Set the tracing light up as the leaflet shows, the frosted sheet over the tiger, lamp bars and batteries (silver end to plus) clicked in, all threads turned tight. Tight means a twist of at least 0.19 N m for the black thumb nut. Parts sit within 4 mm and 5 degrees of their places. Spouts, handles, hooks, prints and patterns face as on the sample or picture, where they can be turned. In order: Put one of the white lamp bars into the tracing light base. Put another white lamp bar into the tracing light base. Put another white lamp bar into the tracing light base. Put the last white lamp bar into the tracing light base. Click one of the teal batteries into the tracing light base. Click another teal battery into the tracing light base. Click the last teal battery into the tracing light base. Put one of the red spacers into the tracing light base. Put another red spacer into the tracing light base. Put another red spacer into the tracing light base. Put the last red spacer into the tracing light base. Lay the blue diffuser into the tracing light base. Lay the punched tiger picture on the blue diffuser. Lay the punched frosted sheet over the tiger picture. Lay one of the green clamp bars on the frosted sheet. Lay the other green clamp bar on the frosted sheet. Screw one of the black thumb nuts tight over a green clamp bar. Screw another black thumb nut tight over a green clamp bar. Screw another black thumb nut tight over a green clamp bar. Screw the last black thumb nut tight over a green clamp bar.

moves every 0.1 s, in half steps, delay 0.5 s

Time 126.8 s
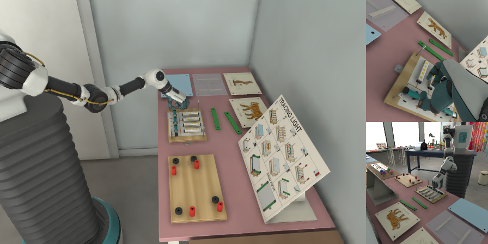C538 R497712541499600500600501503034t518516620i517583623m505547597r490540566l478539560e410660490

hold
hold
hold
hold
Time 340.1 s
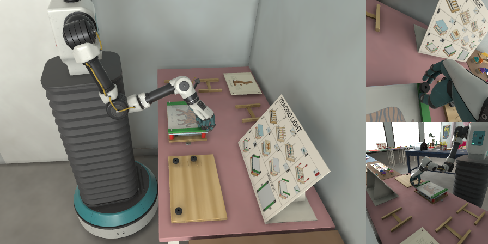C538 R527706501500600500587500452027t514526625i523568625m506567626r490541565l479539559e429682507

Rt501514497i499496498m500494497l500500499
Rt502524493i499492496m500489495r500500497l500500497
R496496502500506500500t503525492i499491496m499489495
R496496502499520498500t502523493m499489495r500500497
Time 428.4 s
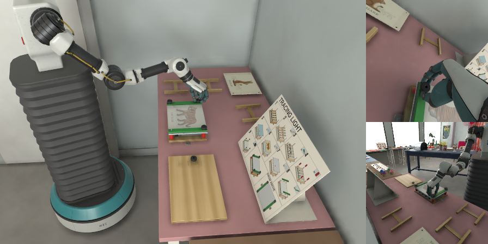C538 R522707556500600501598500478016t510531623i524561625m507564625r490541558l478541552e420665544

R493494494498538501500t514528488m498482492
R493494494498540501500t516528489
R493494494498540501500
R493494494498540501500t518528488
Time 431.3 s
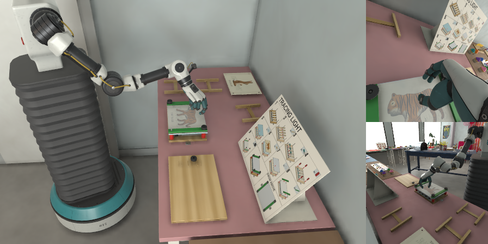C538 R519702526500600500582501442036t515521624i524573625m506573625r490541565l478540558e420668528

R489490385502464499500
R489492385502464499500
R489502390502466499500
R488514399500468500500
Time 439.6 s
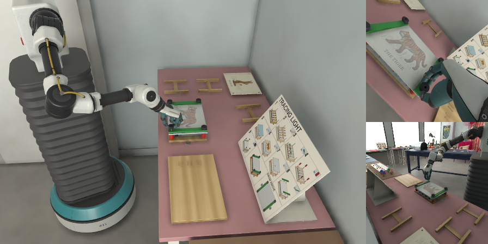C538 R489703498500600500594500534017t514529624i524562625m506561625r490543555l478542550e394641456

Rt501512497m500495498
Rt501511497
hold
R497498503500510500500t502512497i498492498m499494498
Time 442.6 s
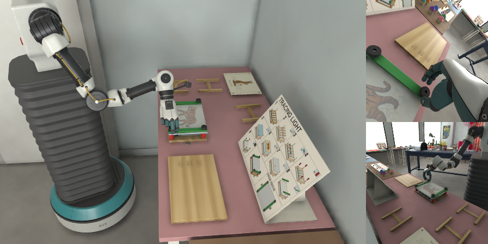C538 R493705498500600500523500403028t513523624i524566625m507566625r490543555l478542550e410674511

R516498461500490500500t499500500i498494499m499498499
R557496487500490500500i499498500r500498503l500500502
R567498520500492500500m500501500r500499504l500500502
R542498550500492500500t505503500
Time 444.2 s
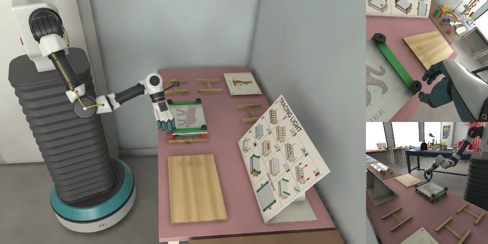C538 R488705494499600500547500412027t511524624i524567625m506566625r490540566l479539559e400675499

R437498463500490500500t499500500
R471500451501492502500m499490499
R511500459501492502500i498493499m500496500
R551496492500490500500m500499500
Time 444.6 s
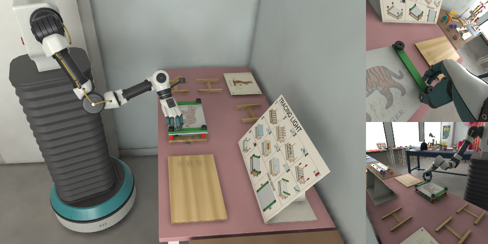C538 R491705502500600499552500415027t516527625i524567626m507571626r490540566l478539560e401677506

R562498529500490500500i500499500m500501500
R538498556500490500500i500501500
R504496563499490498500t510506500i500501500
R465498532500492500500t508508499
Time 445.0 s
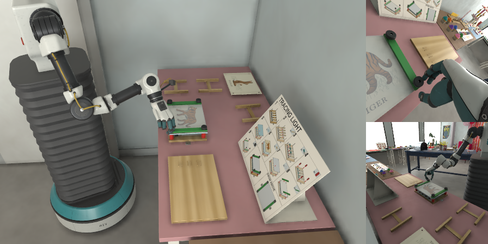C538 R485705495500600500557500418026t515527625i524568626m506567625r490540566l478539560e395676495

R442498491500492500500t502502500
R448498452500492500500t499500500
R469500439501490502500m498490497
R508498458501492502500i498494499m499493498
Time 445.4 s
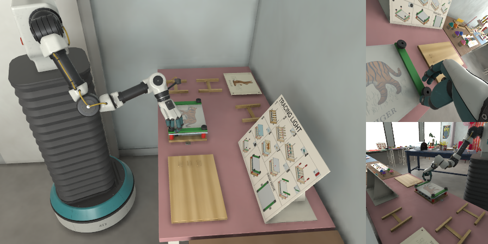C538 R493705501499600500563500423027t514525625i524567626m506567625r490540566l478539560e400676503

R544496492500492500500m500499499
R555496534500492500500
R541498559500490500500t501500500m500501501
R507498558499490498500t509504500
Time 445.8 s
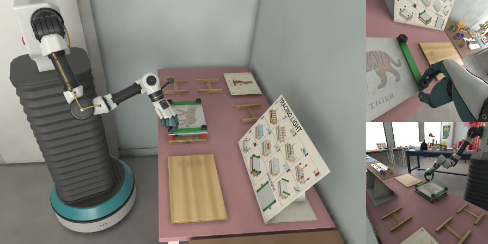C538 R486705497500600499567499426029t516527625i525572626m507570626r490540566l478539560e394676495

R469498535499490498500t510508499
R442500489500492500500t502503500
R445496460500492500500t500501500m500499499
R478500463m499491497
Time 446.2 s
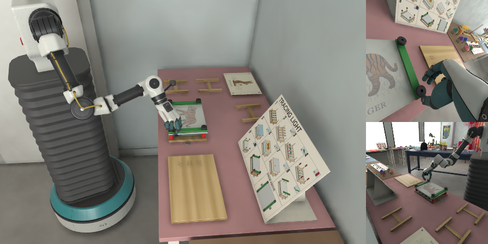C538 R492705498499600500572501431032t508520625i523567625m506567625r490540566l478539560e398675496

R513500490501498502500t499499500m500492497
R525498509i499492499m500498500
R515496511m500501501
Ri500497499
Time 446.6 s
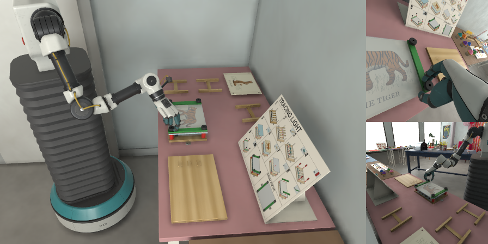C538 R487705499500600499577499436031t516527624i525573626m506573627r490540566l478539560e392674490

Ri500500499m500501500
Ri500501500
Ri500502501
hold
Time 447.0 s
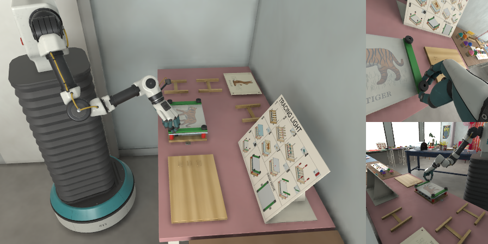C538 R489706498500600500577500437025t515526624i524566625m506566625r490540566l478539560e394674490

R498496501
hold
hold
hold
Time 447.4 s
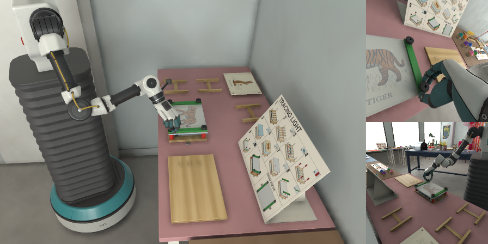C538 R489706498500600500577500437026t515526624i524566625m506567625r490540566l478539560e394674490

R495496476500496500500
R495496461500492500500
R514496481500490500500
R535498527500490500500
R526498563500490500500
R501496571499490498500t506504500
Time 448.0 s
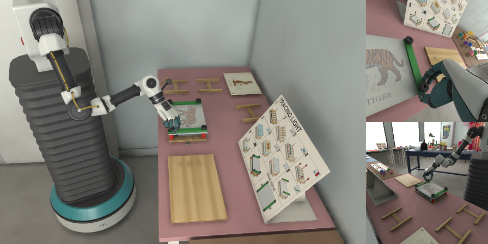C538 R489706497500600500578500437026t515526624i524567626m506567625r490540566l478539560e394673488

R472496537499492498500t510508500
R451500492500492500500t503503500
R456500451500492500500t500501500
R471502436501490502500t499499500m499492498
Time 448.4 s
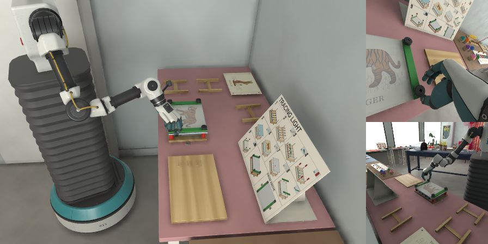C538 R492706497499600500582501443032t507520624i524567626m506567625r490540566l478539560e396673490

R506500452501492502500i499495499m499491498
R540498488501492502500i499494499m500498500
R551496535500492500500i500499499
R537498563498490501500m500501500
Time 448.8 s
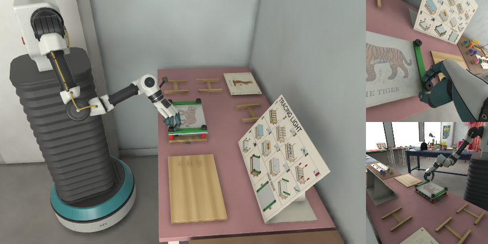C538 R487705500501600499585499448031t516527624i525572626m507574627r490540566l478539560e390672484

R501496565500490500500t504502500m500501500
R467496542499490498500t509508500
R449498491500492500500
R456498451500490500500t501501500
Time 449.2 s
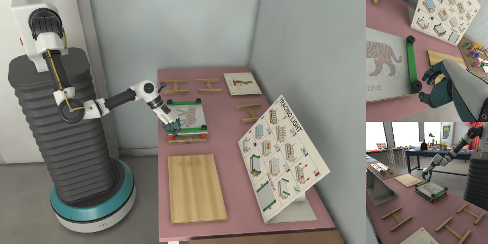C538 R491706494499600500588501453027t511524624i524567625m506566625r490540566l478539560e393669481

R483500431501492502500
R513502443501492502500i499497500m499490498
R536498487500492500500i498493499m500497499
R544496534500490500500t499500500i499498500
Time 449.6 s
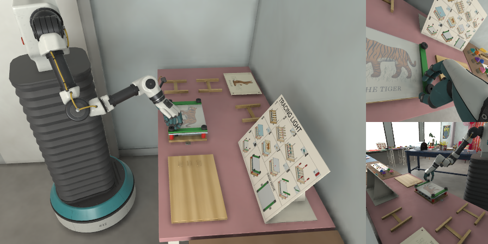C538 R488705503500600499591499459029t516527625i524567625m507574627r490540566l478539560e391672484

R525498565500490500500m500501500
R502496568500490500500
R473496539499492498500t509507499
R453498496500492500500t505505499
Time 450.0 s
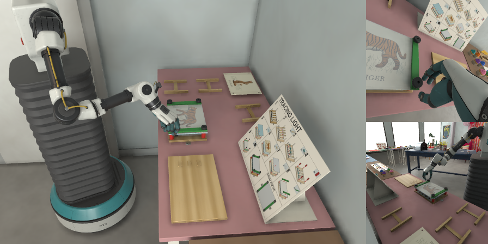C538 R489706492500600500594500465025t516526625i524568625m506566625r490540566l478539560e391663472

R457500453500490500500t501501500
R478500431501490502500
R510502446499492503500i500498500m499490498
R537500480501492502500i499493499m500496499
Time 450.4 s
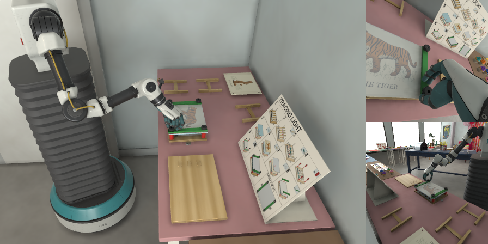C538 R490705503500600500596500471026t514526625i523567625m506567625r490540566l478539560e392670482

R543496532500492500500m500499500
R527496565500492500500m500501500
R491498568500490500500
R465496547499490498500t508505500
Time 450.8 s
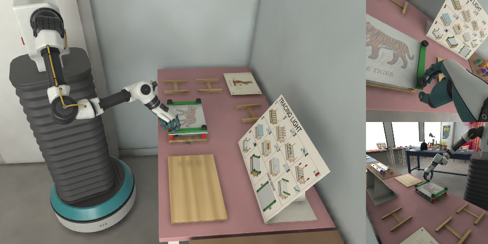C538 R487706493499600499597500478027t515526624i524569626m506568625r490540566l478539560e389656465

R456498494499492498500t505505499
R465498452500492500500t501501500
R491498432501490502500i500501500
R518500439499492503500m498489498
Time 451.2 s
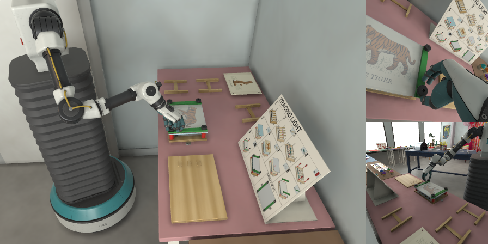C538 R491706501499600500599501484030t511522625i524567625m506567625r490540566l478539560e392666477

R534502473498492501500i497494499m499491498
R540498524500492500500m500498500
R520496563500490500500m500501500
R496494573500490500500
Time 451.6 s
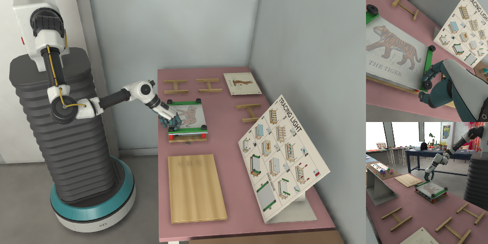C538 R486705499501600500599499490032t516526624i525570626m507576627r490540566l478539560e388660468

R467494546499490498500
R453496502499492498500t507507499m500501500
R464500454500492500500t502502499
R487500436501492502500t500501500
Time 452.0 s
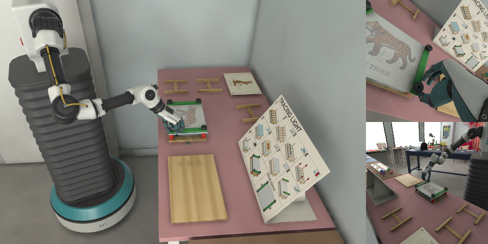C538 R492706497499600499600501496029t509522625i523567625m506566625r490540566l478539560e392660470

R508502458499496503500m498491498
R519502494m499489497
R516500517i497492499m500495499
Ri499494499m500499500
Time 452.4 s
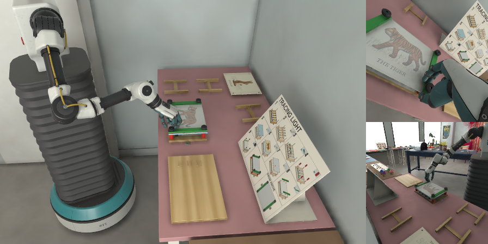C538 R486705501501600500600499504029t516527624i523567625m508576627r490540566l478539560e389654463

Ri500498500m500501501
hold
R500498504m500501500
Rm500501500
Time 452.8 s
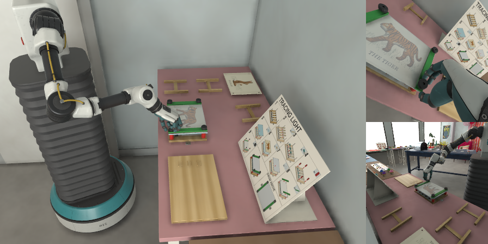C538 R489706497500600500600500506025t515527625i524568626m506566625r490540566l478539560e390653463

Ri500500499
Rt500506500i500494500m500495500
Ri500495500m500495500
Ri500501500m500495500
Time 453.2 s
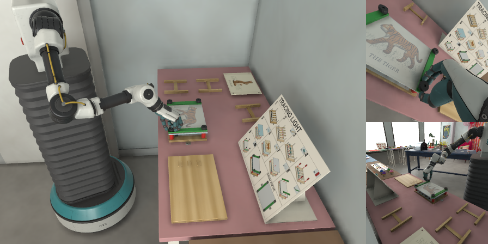C538 R489706498500600499600500505025t515527625i524567626m506567625r490540566l478539560e390654464

Rt500505498i499497499m500498499
Rt501515495i499492497m500494497r500500498l501500498
Rt502519493i499488497m500492496r500500497
R499496503500508500500t502518494l501501497
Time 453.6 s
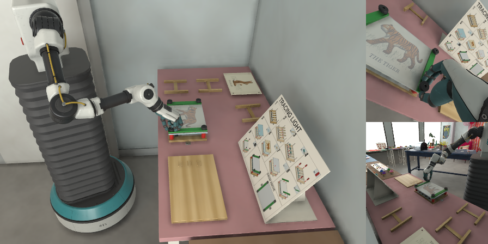C538 R489706498500600500600500505020t515529625i524565626m506564626r490540566l478539560e390654464

R502498506500524500500r500500497l501500497
R502498506500538500500r500500497
R500498506500544500500t503519494m499492497l500500498
R500498504500544500500t506522493i498490497m499491497r500500497l500500498
R500498504498544501500t508524491i497489496m499489495l500500498
R499498503498544501500t509526491i497488496m500488495r500501497l500501498
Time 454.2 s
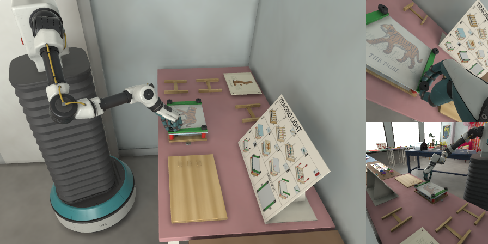C538 R489706498500600500600500502018t515531624i525564626m507564625r490540563l479540557e390657466

R501498502498546501500l500501498
R498498501500546500500t510525491
R498498501500544500500t512525491r499501499l500501499
R498498501498544501500
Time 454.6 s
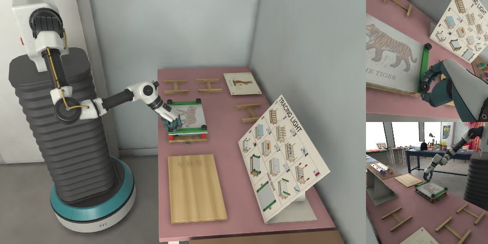C538 R489706498500600500597500474017t511531624i525563625m506563625r491540560l479539554e390666476

R498496501498546501500
R496498502498546501500t515525490m498487494r500501499l500501499
R496498500500544500500
R496496500500544500500
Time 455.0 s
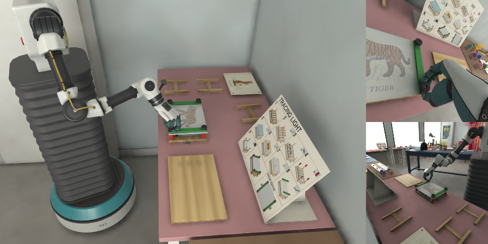C538 R489706499500600500587500450016t509532624i524561625m507564625r491541557l479540552e392672485

R496496500498546501500
R496498500498546501500t516524491m500486494r500501500
R496498500498546501500
R495496498500546500500t517525490m500485494
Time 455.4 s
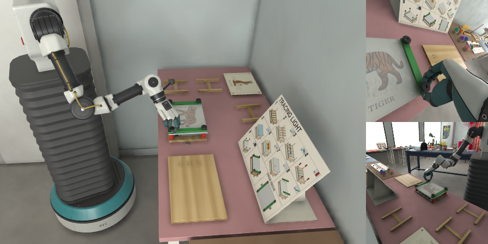C538 R489706499500600500566500425016t510532623i524561625m506565625r490542556l478542551e397676498

R495496498500546500500
R495496498500538500500
R495496498498522501500
Rt511523490m499483492
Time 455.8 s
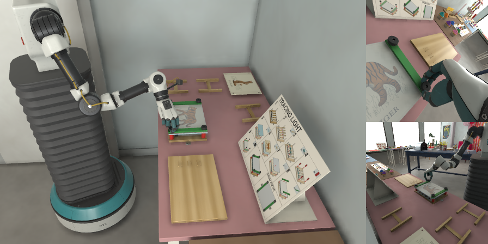C538 R490706499500600500541500409016t510533623i525561625m506565625r490543556l478542551e403676506

Rt500517494i497490496m499481492
R488496503t491508497i498492497m500487495
Rt493505499i499492497
R488498507501502502500t493499501i500497499m500494497r500499502l500499501
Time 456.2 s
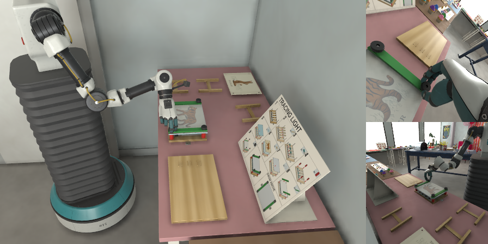C538 R490706499500600500517500401014t519534624i524560625m506566626r490543556l478542551e408675511

Rt490485504i500505500m500502499r500496504l501499503
Rt489475506i500510501m500507500r500498508l501498507
Rt488472506i500510501m500507500r500499507l500498505
Rt486468507i501507501m500506501r500500505l500499502
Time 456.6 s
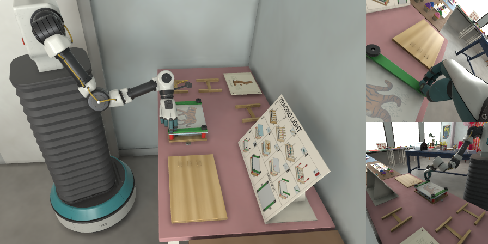C538 R490706498500600499515499401000t528549618i523558624m506561625r490543556l478542551e408675511

Rt484472505m500502501l500500502
Rt491489501r500500502
Rt499503500m500499500
Rt502508499l500500501
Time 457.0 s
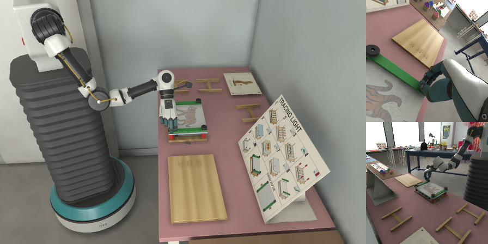C538 R490705498500600499513499401005t528546619i523565625m506566625r490540562l479540556e408675511

Rt503507500
Rt502504500
Rl500499501
hold
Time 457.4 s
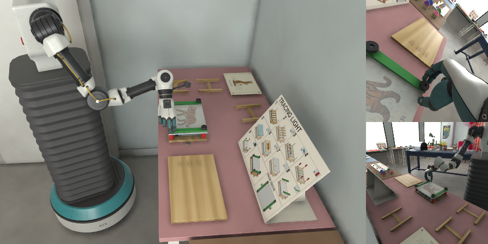C538 R489706499499600499514499401039t512516625i524569625m506570626r490540566l479540558e408675511

hold
R498496501500488500500t500502500m500499500
R498496501500472500500t500501500i500499500
R498496501500448500500
